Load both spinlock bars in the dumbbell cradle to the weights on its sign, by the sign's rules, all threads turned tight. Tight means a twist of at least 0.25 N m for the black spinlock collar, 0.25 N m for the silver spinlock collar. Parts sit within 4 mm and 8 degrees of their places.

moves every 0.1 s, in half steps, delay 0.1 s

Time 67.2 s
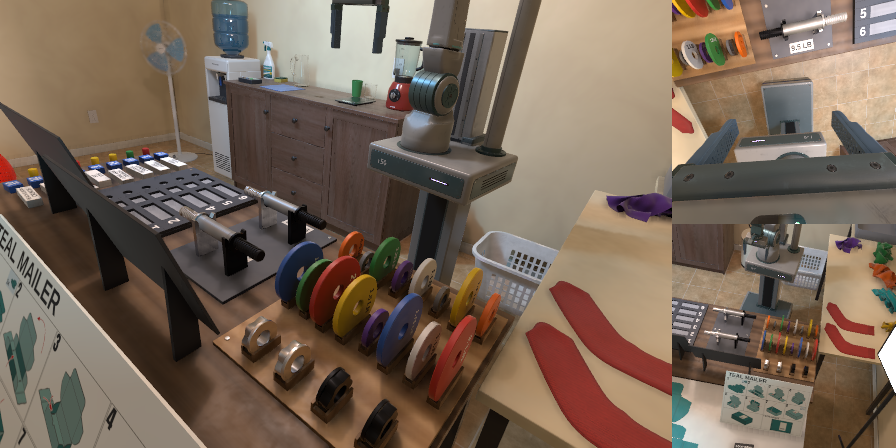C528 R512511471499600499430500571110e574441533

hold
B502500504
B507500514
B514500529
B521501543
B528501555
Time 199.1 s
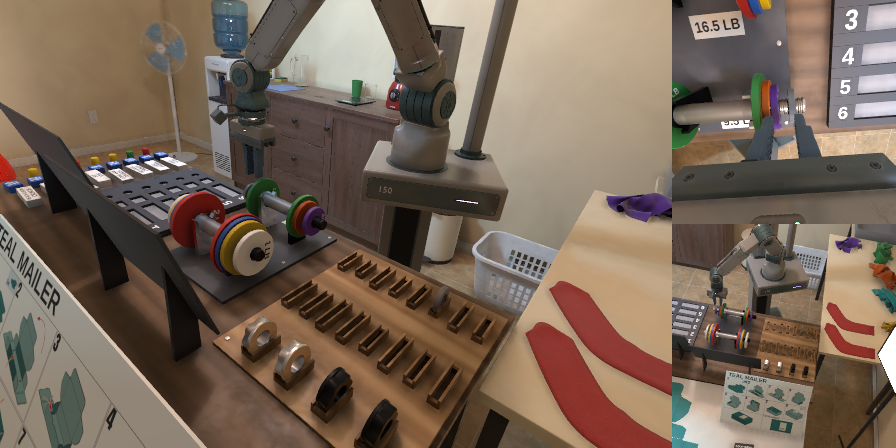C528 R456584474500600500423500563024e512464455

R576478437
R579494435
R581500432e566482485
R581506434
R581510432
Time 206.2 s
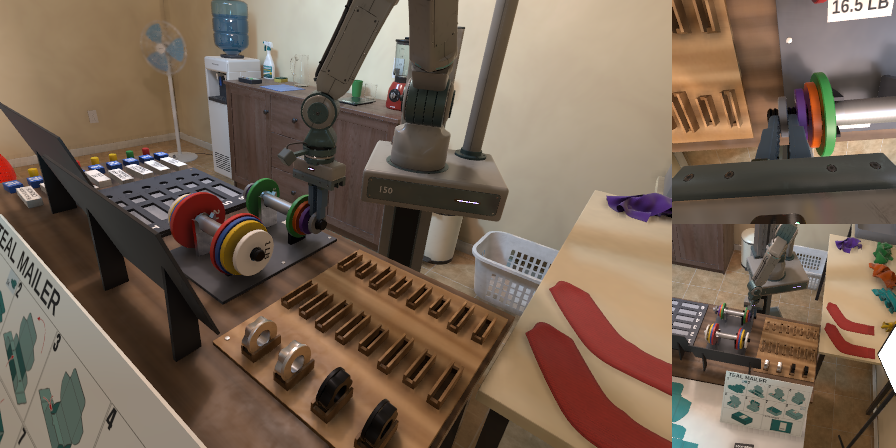C528 R496595441500600500423500563010e538459444

R500500500500500500510
R500500500500500500506
hold
hold
R502484500500496500500
R502460498502492500500
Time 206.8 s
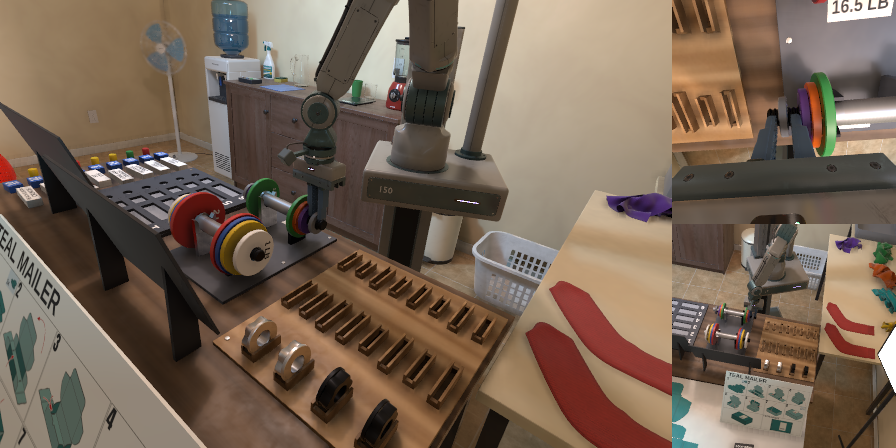C528 R496595441500600500423500563016e538459444

R504446483504482501540
R506446455504472501540
R508464428506466501540
R510486408506460501521
R511504397506458501500e525530449
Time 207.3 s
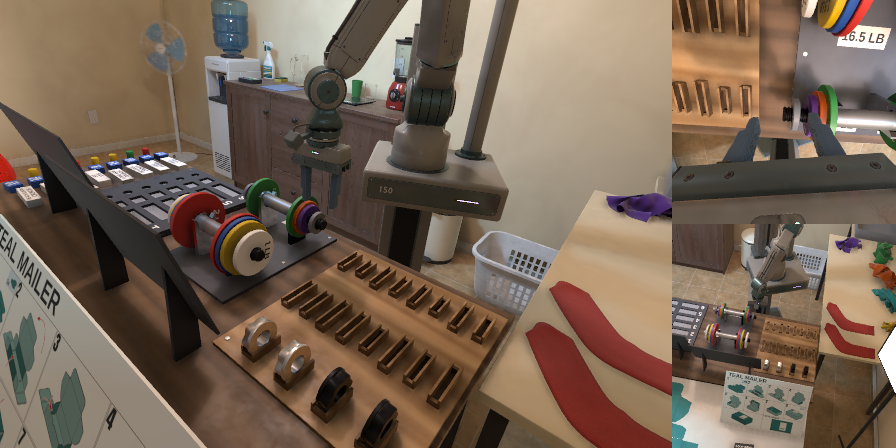C528 R498583432499600503412498547061e549455447

R511512395506458501500e522536442
R513514394506456501500e516538445
R511514395506456501500e511540448
R511516395504458501500e509542451
R513516394504458499500e507544451
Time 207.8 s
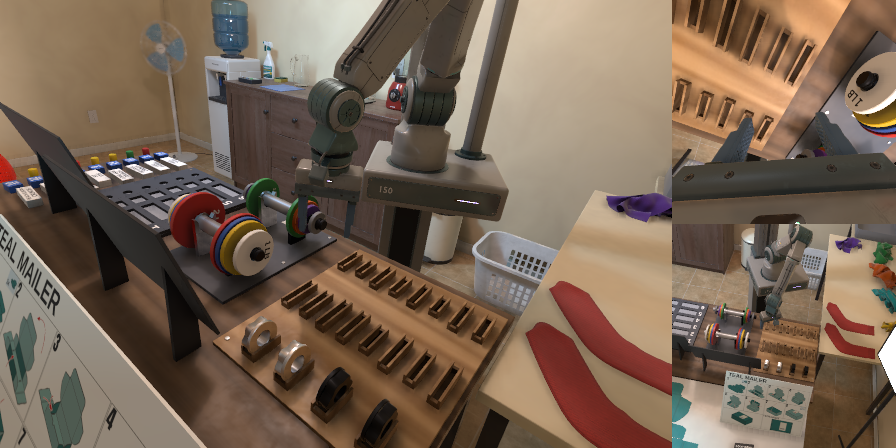C528 R501586403496600509400495507072e555464432

R511514395506456499500
R509514395506456501500
R509514395504458501500
R511514395504458501500
R511516395504458501500
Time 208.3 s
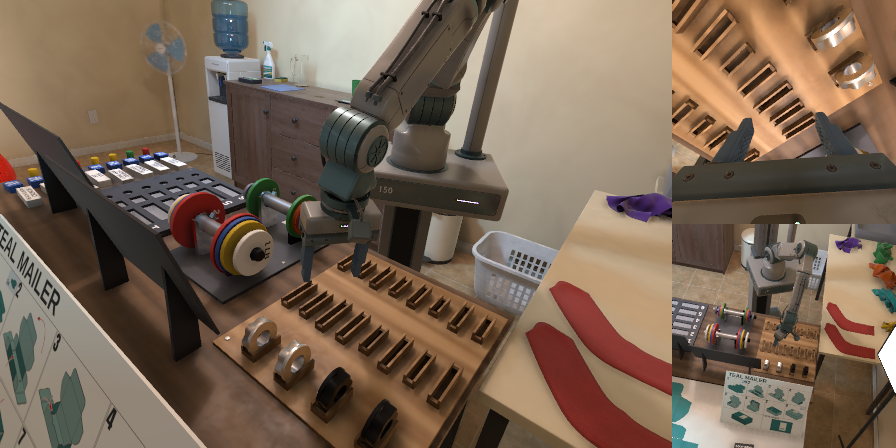C528 R505590374492599513406496466072e556478419

R511520395504458501500e496572454
R509524397504458501500e492578457
R510530399504458501500e486586458
R506536419504464499500
R502540448502474500500
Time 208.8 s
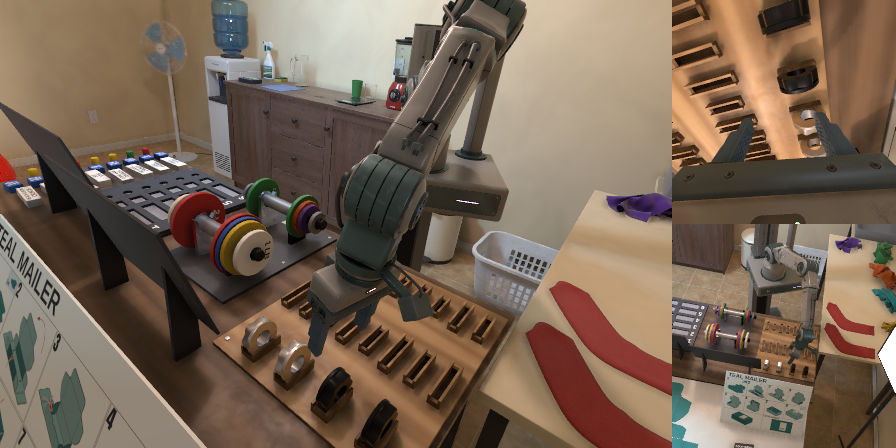C528 R509596346486598514427499432072e554498407

R502532475500484500500
R500514492
hold
R498500500500500500500
hold
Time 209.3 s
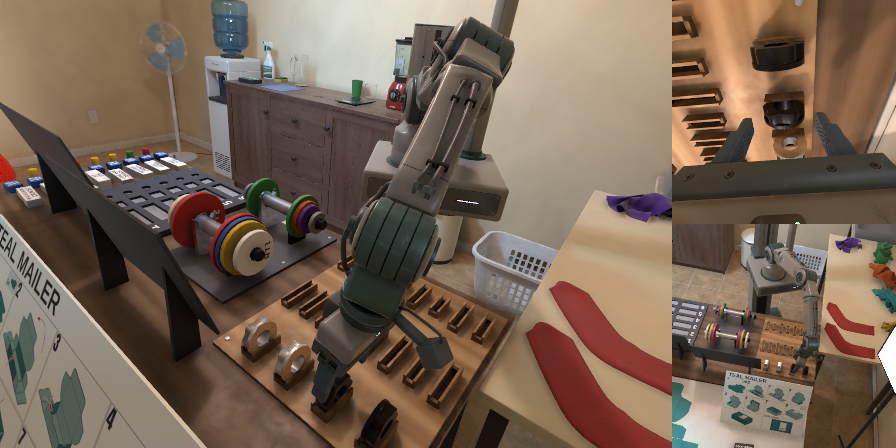C528 R509602338484598513437500423072e551508404

hold
R497528503
R493556506
R491556506
R495532503
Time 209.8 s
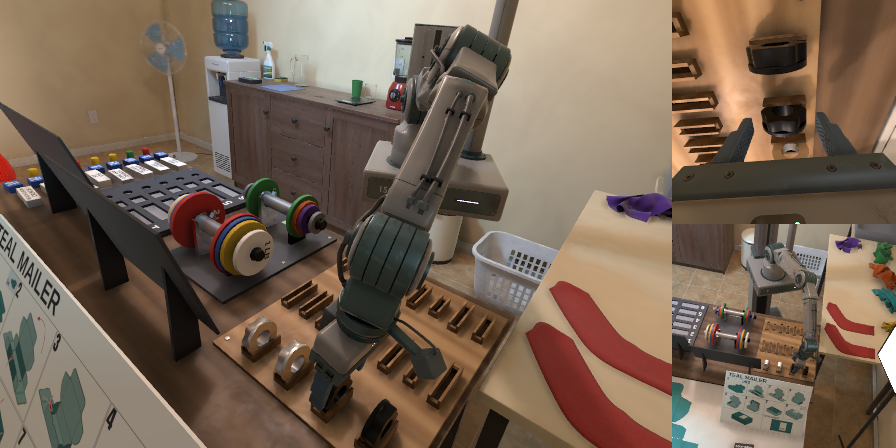C528 R508608339484598513437500423072e551511403

R498512502
hold
hold
R500500500500500500460
R500500500500500500460
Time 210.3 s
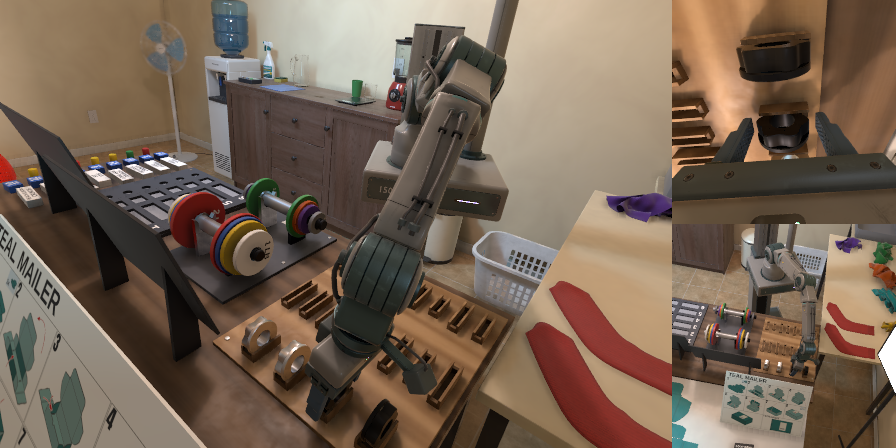C528 R508613339484598513437500423072e550514402

R500500500500500500460
R500500500500500500490
R500496500500500500490
R500478500500500500490
R501456506
R504448534502500498500
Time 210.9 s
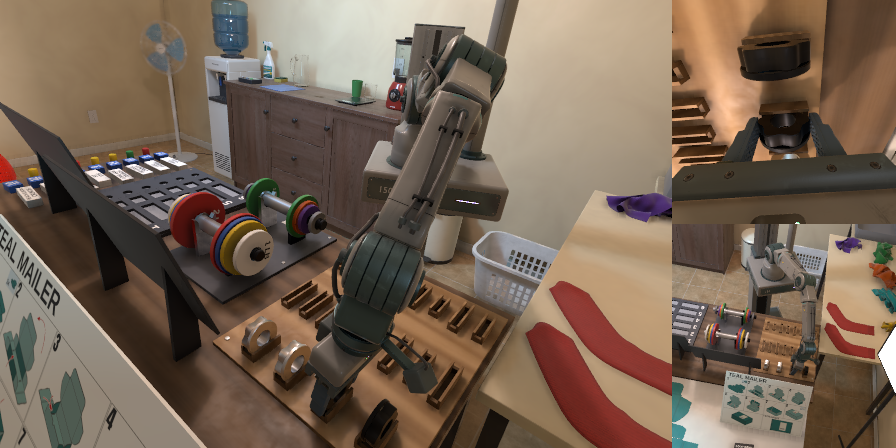C528 R508611339484598513437500423057e550513402

R503450565503500495500
R500460590505500493500e514414534
R499470605506500492500
R499480611506500492500
R499484613506500492500
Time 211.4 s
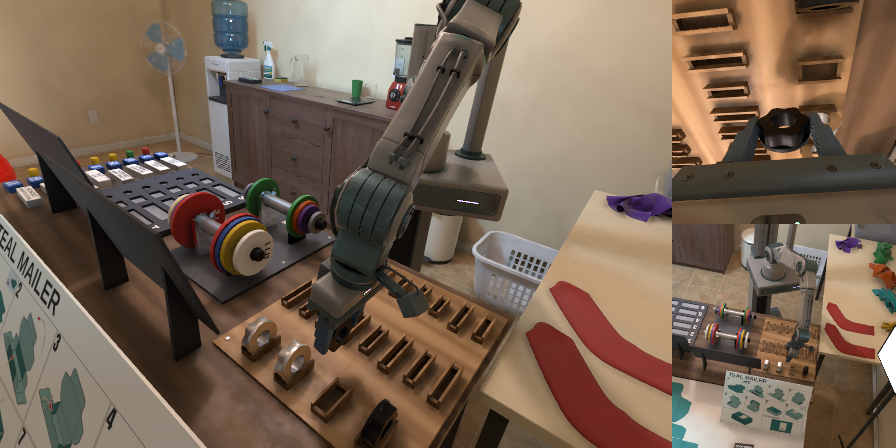C528 R508600358488598516437505423057e553492410

R497486613506502492500
R497488613506502492500
R497488613506500492500e491450541
R497488613506500492500e491454541
R499490613506500492500e487458542
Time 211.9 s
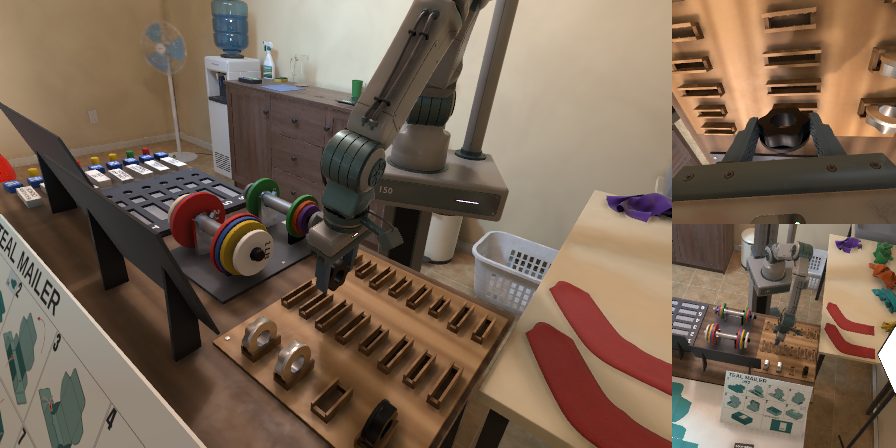C528 R507597389495598521437513423057e550475422

R499492613506500492500e483462541
R497492613505500493500e480466539
R497496612505500493500
R498506607506502492500
R499516595507502494500
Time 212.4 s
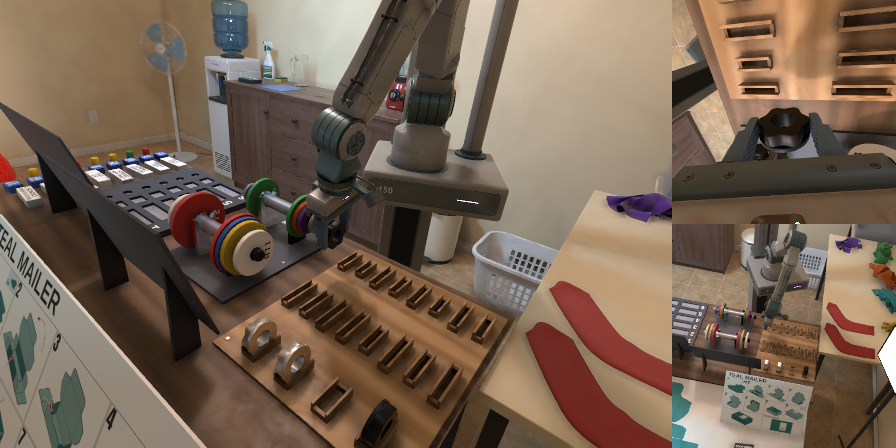C528 R506595420502597525438521424057e545465433

R498526562503500497500
R498532529502500498500
R500522510
hold
hold
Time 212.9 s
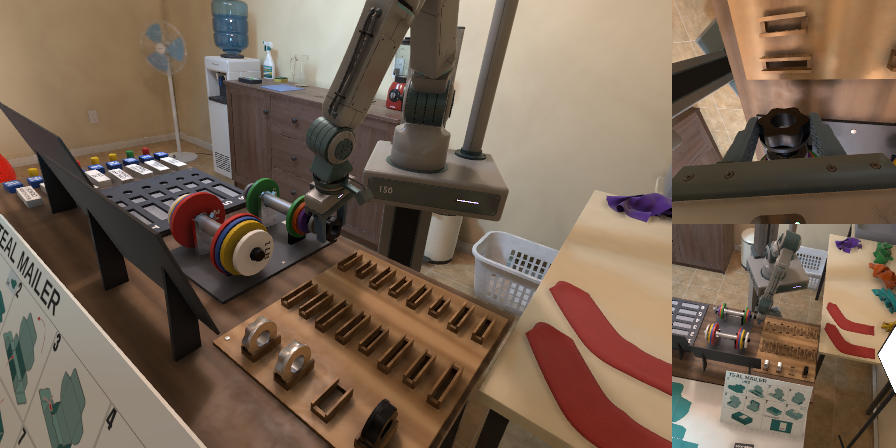C528 R505601435505596529439526425057e538466434

hold
R495500503
R490500509
R490498510
R492498508
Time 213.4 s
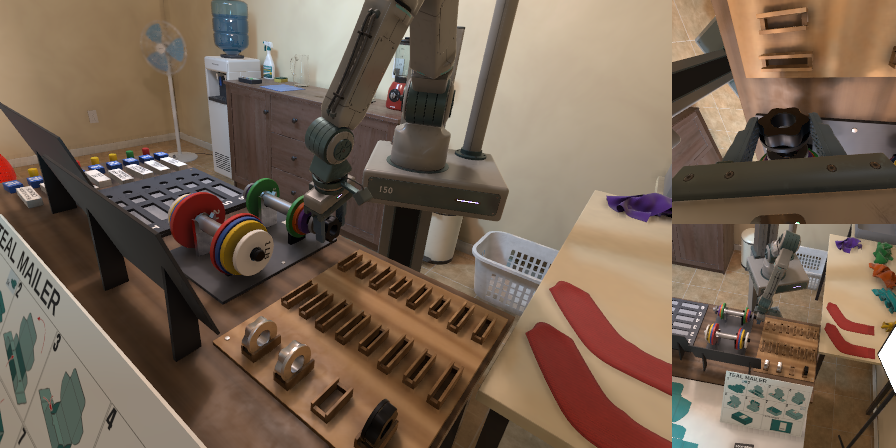C528 R504601436505596528438525425057e537466434

R493498506
R495500503497498503500
R495500503492498508500
R495500503486500511500
R497500503483500514500
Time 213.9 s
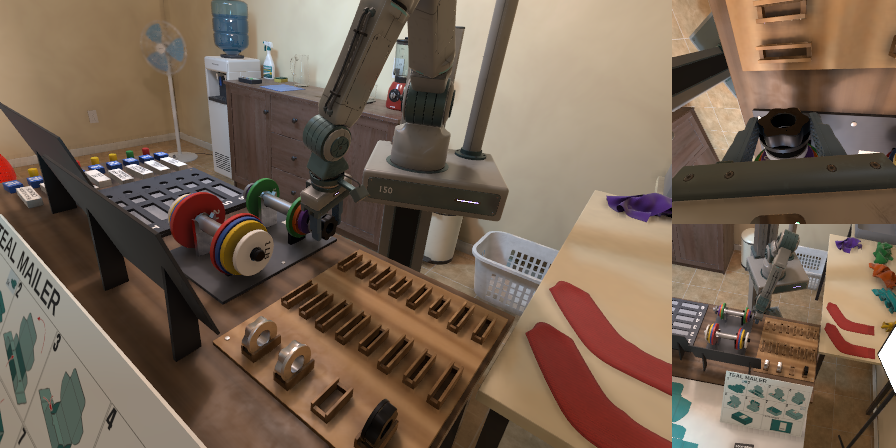C528 R502601437502597525438521424057e536465435

R497500503480500519500
R496502501476500520500
R498502500478500519500
R503500497485500514500
R507500494
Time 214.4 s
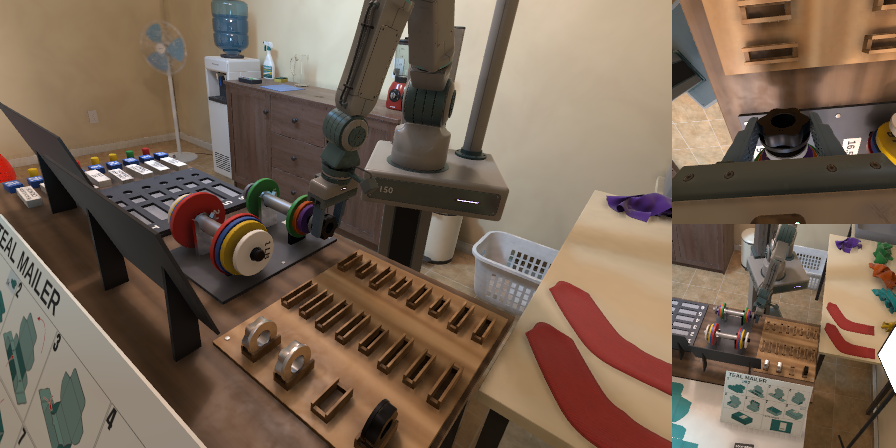C528 R502601437486599505437495422057e536460443

R509500496
R509500496500502500500
hold
hold
R508502492498500498510
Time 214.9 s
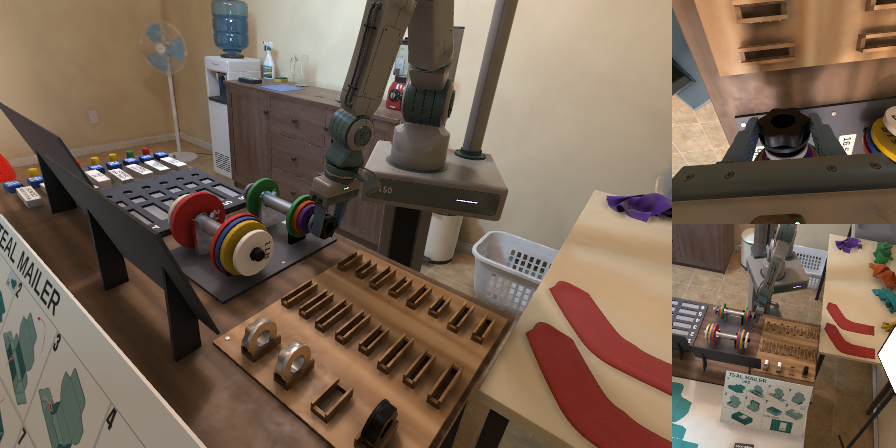C528 R502601437483598503437491423057e537459443

R508502490
R503500487502502498492
R494506491
R490542492502500498500
R488574491502500498500
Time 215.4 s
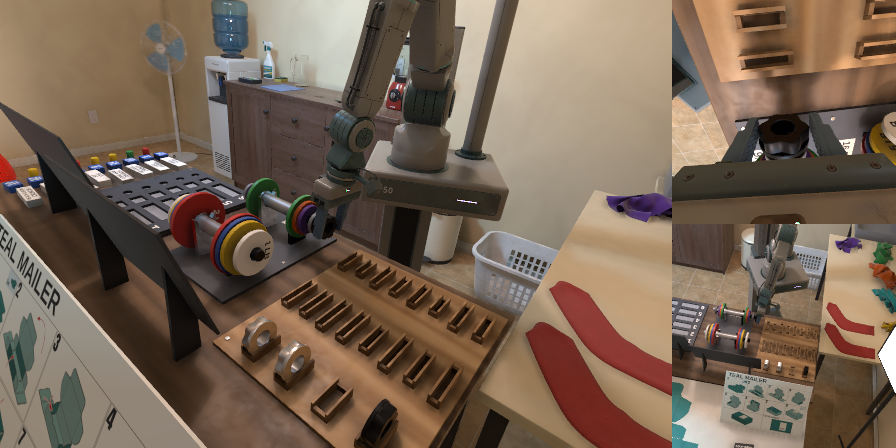C528 R503602435484599503437493423058e537460442

R496560501502500498500
R507514515502500498500
R511450520
R509408514503500497500
R500426502503500497500e565454534
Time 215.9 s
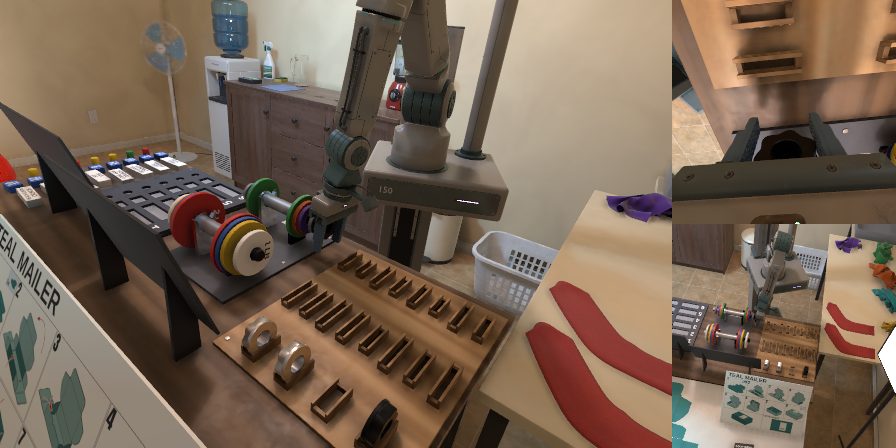C528 R502608436486599505437495423058e531464439

R491482488503500497500e522496497
R486552485503500497500
R488594494503500497500
R499574506
R509518514502500500500
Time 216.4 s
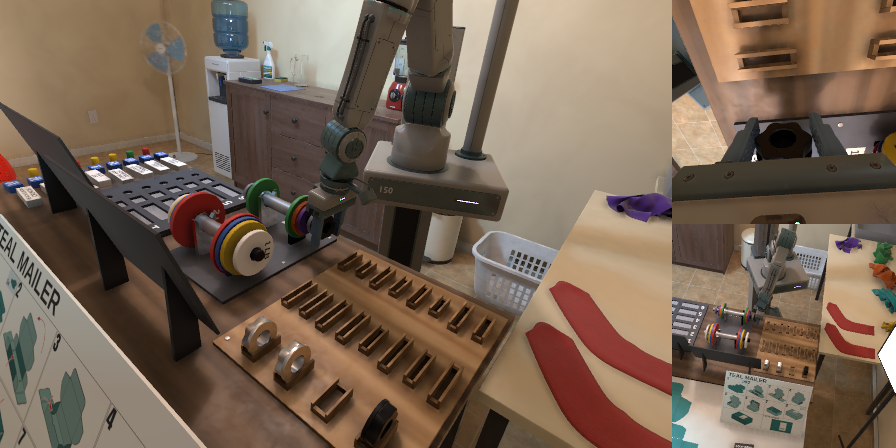C528 R501609436489599509437500423059e532467436

R512448516
R507406511503500497500
R498428498
R489482488503500497500
R487552489503500497500
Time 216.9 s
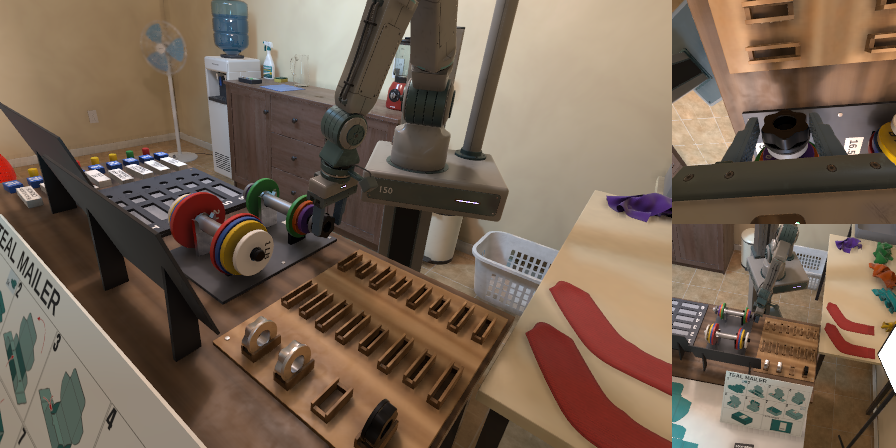C528 R502599437490599511437502423058e539460442

R493594495503500497500
R502572508
R509518514500500498500
R509448514502500498500
R504404507503498497500e572436545
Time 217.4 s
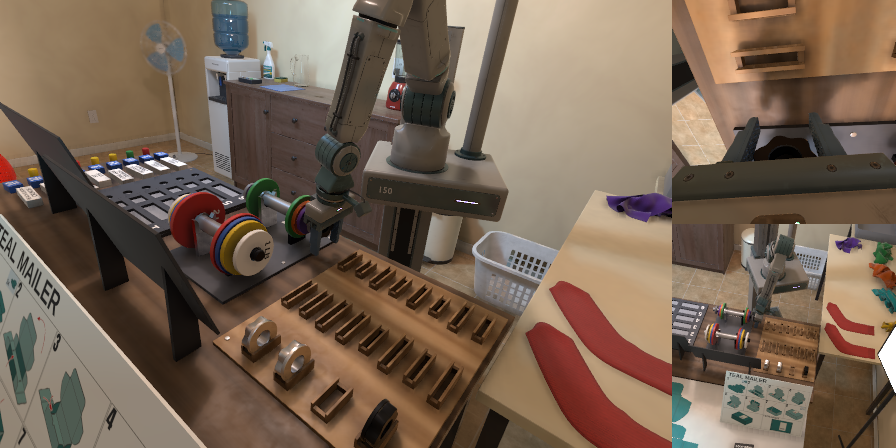C528 R501612437493599514436506423057e530469434

R495426495503500497500e554458529
R491484488503500497500
R488554491503500497500
R494594499503500497500
R504572509
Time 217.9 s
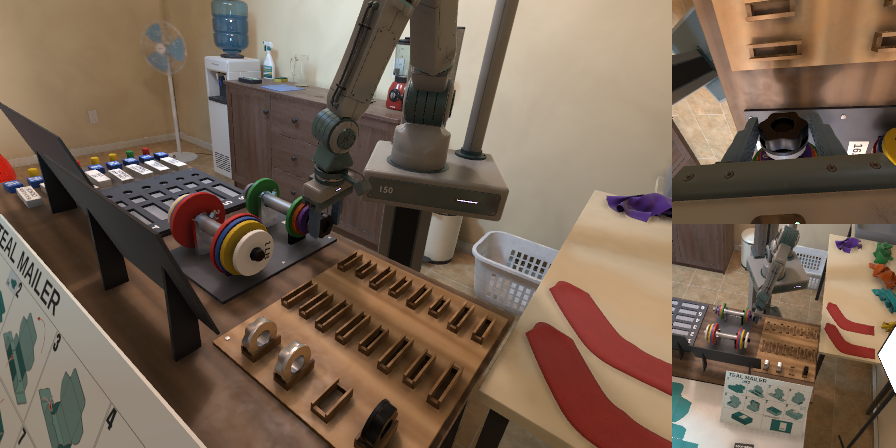C528 R501603437496598517437510423059e536464437

R510516516502500500500
R507448511
R498406502503500497500
R490428492
R489484488503500497500
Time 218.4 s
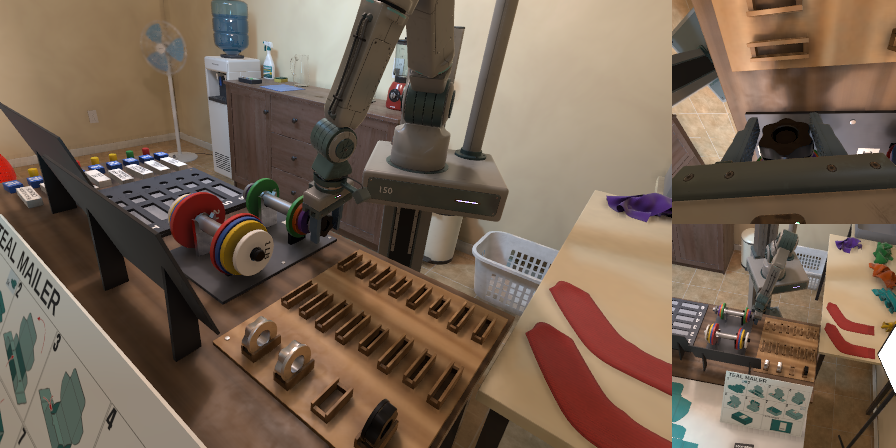C528 R501602438497598519437513423059e537463437

R492554494503500497500
R498596502502500498500
R507572511502500498500
R510514516
R504446509502498500500e538462524
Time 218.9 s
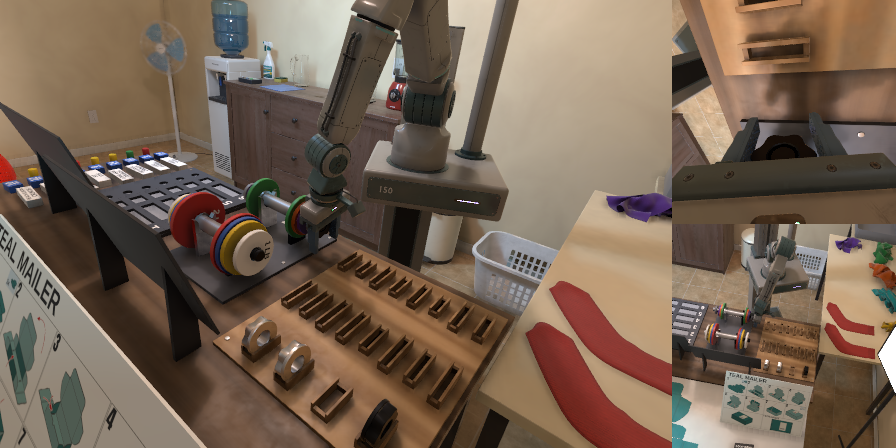C528 R501611439500597522437517424058e530472431

R496406501503500497500e561440541
R498426498
hold
R506496507
hold
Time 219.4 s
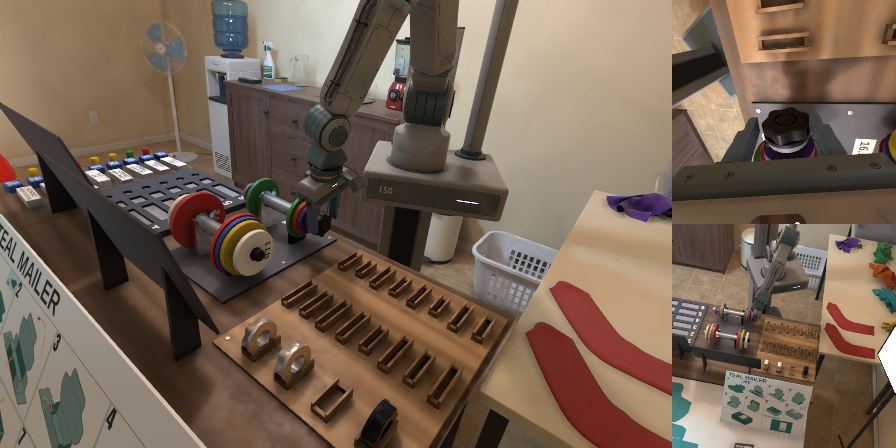C528 R500598439501597523438518424058e538463438

R505500505
R497502497503500497500
R490514490
R493558497503500497500
R502594508503500497500
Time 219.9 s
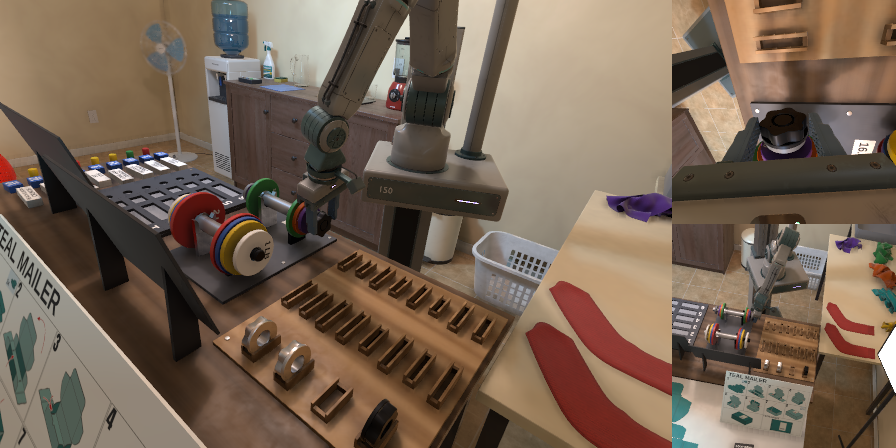C528 R500599438502597524438520424059e537464436

R507570515
R510514516502500500500
R502446508502500498500
R493406495503500497500
R485430487503500497500e534466523
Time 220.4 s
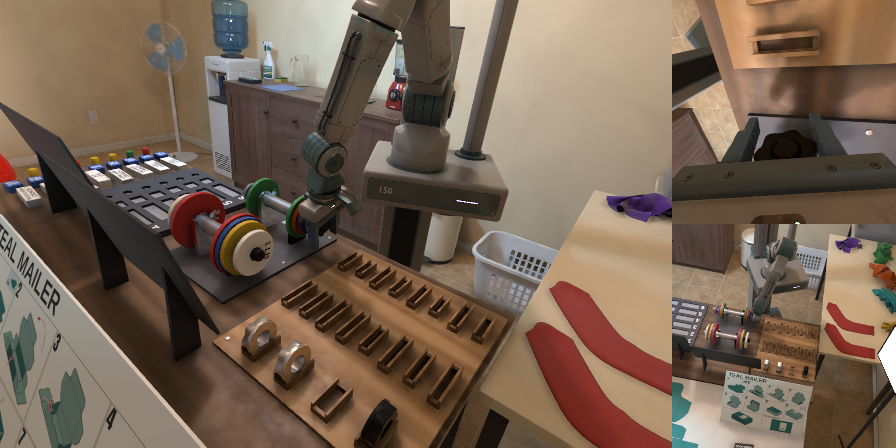C528 R501607441504596527438524425058e532470432

R487488487503500497500
R495554497503500497500
R505594511
R510570518502500500500
R512514518
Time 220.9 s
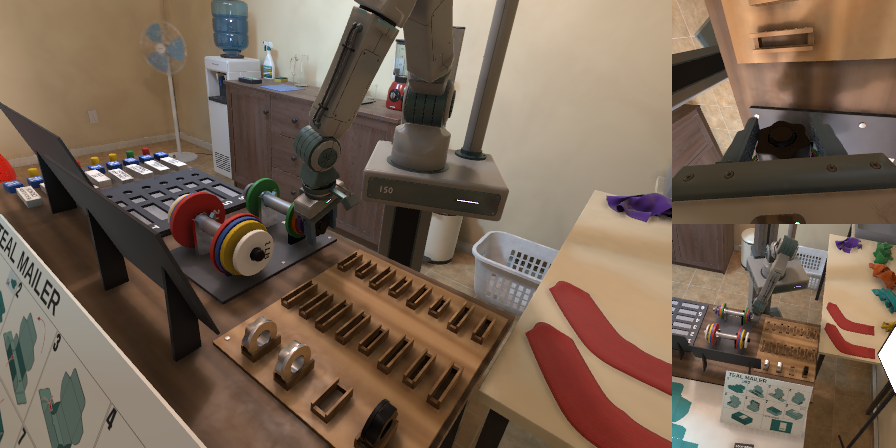C528 R500609440506595530439528426059e531473429

R503454505502498498500
R492420494503498497500
R484442485503500497500
R489490486
R496548499503500497500e480540466
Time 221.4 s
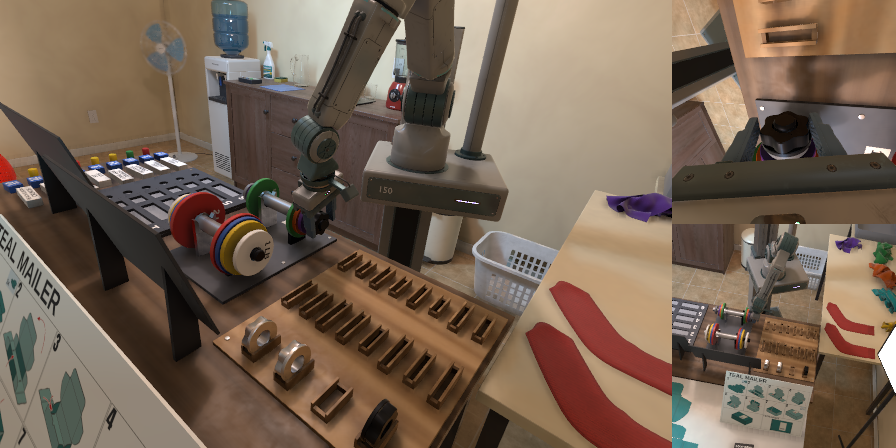C528 R499601440508594532440530426057e534468433

R507580513503500497500
R512558518
R510510516500500500500
R501452504502500498500
R490420490503500497500
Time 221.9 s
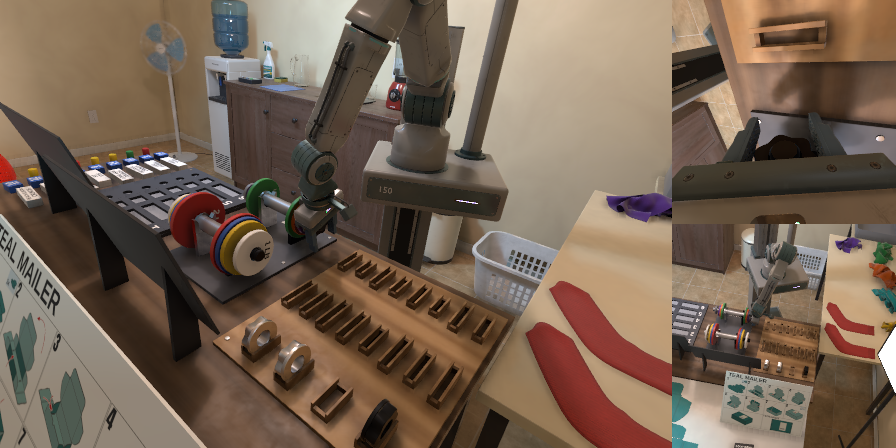C528 R501611443510593535440533427058e530475427

R484444483503500497500
R489492486503500497500
R498546500503500497500
R511578514e472556459
R515558519502500500500
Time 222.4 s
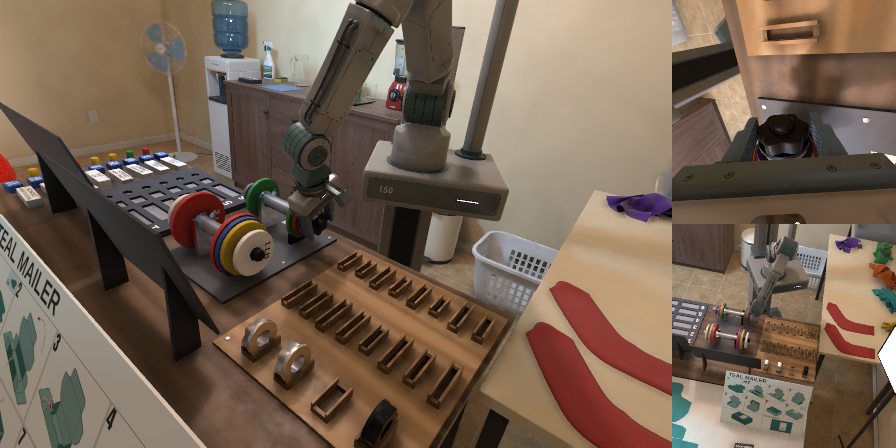C528 R499604441513592538441538428058e531473429

R513512513502498500500
R500460500502500498500
R486422485502500498500
R483442479502500498500
R486486483
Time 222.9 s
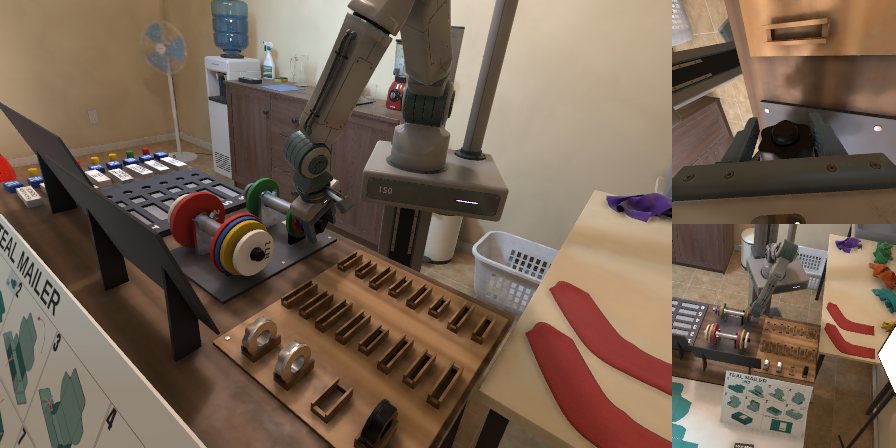C528 R499603442514590540442541429059e532473429

R494528493502500500500
R503548505502500500460
R503542503500500500460
R497526497498500502460
R494522493497500503490
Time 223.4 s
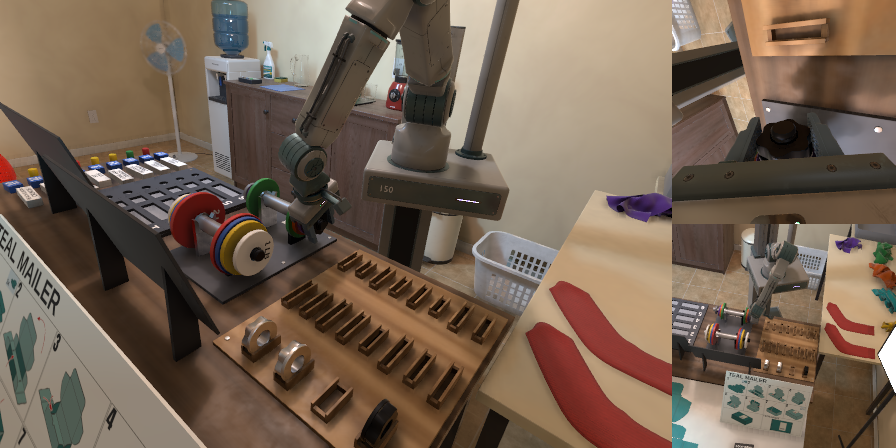C528 R500605442517589543443544431054e530476427

R492522492495500503490
R488522491488500509490
R483522489479500517500
R480522486470500523500
R478522483465500526500
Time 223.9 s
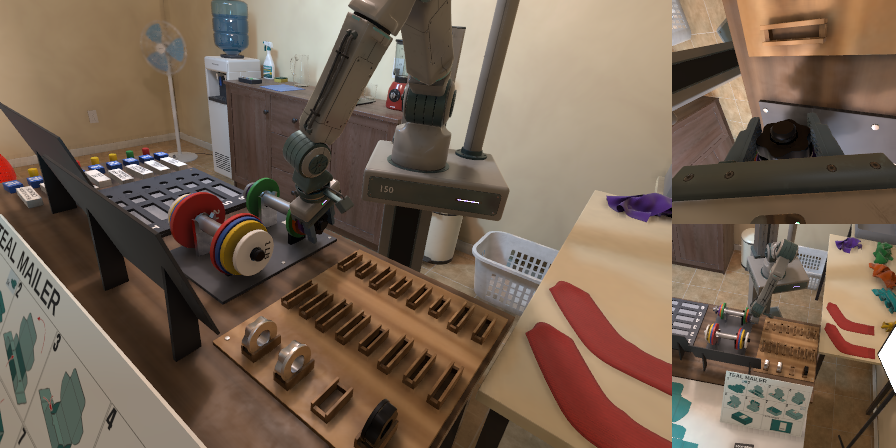C528 R499605442512592538441537428054e531474428

R477518481465500528500
R477512481469498528500
R480512484482498519500
hold
hold
